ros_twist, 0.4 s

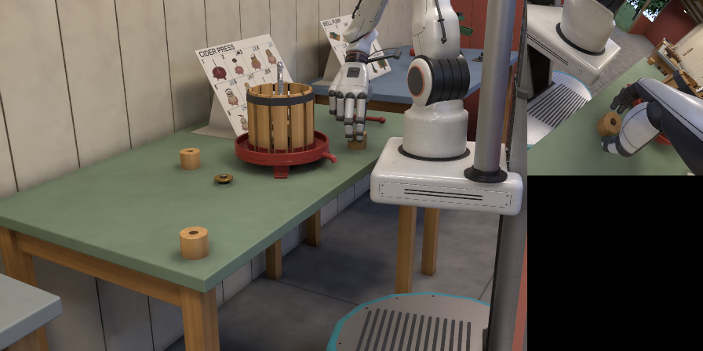R 284 -201 809, 0 1 -100, -1 100 1, 70, tips 21 21 177, 34 112 178, 9 112 178, -14 57 93, -30 56 85. Base. Camera -25 1487 1302, 31 -89 -34, -95 -32 -3

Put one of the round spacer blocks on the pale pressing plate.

twist: {linear: {x: -0.001, y: 0.001, z: -0.001}, angular: {x: 0.00, y: 0.00, z: 0.00}}
gripper: {position: 0.048}
thumb: {thumb_x: 0.001, thumb_y: 0.034, thumb_z: 0.000}
index: {index_x: 0.000, index_y: -0.031, index_z: 0.000}
middle: {middle_x: 0.000, middle_y: -0.031, middle_z: 0.000}
ring: {ring_x: 0.000, ring_y: 0.000, ring_z: 0.000}
little: {little_x: 0.000, little_y: 0.000, little_z: 0.000}
cmd_vel: {linear: {x: 0.000, y: 0.000}, angular: {z: 0.000}}
